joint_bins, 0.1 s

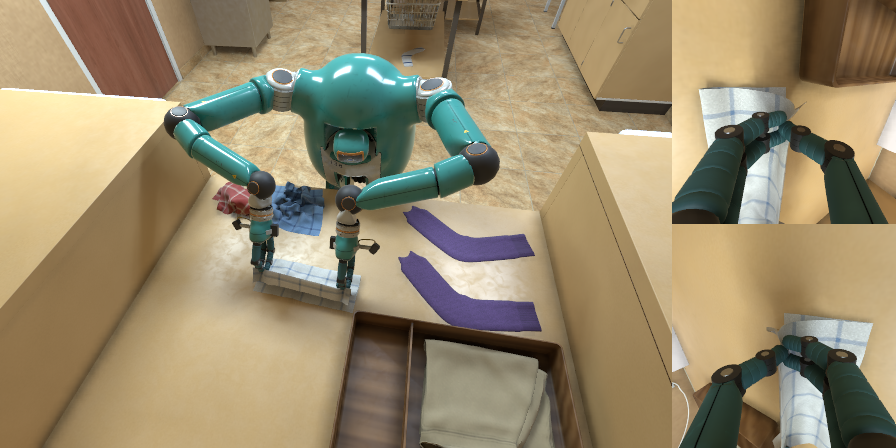R joints 96 64 -84 113 61 -69 -101, 553 -171 71, 50 0 -87, -87 0 -50, 0, tips 0 -4 142, 12 7 144, -12 6 145. L joints 104 46 -88 103 -118 72 87, 564 61 69, 50 0 -86, 86 0 50, 0, tips 0 3 142, 12 -5 146, -12 -4 145. Torso joints 458. Base. Camera 1015 179 878, -62 -17 -77, -21 98 -5

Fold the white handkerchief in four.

128 127 128 127 128 128 128 0 128 128 128 128 128 128 128 128 128 128 128 128 128 127 128 128 1 128 128 128 128 128 128 128 128 128 128 128 128 128
